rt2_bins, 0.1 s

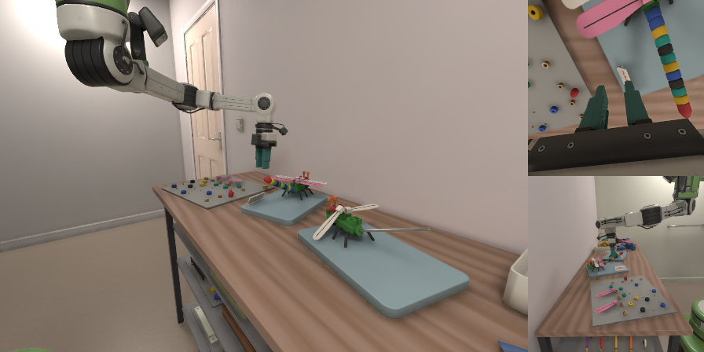R 799 5 155, -8 -1 -100, 11 -99 0, 27. Base. Camera 306 -750 325, 54 81 -23, 83 -55 -1

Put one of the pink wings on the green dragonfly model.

0 128 147 127 128 126 132 182 128 128 128
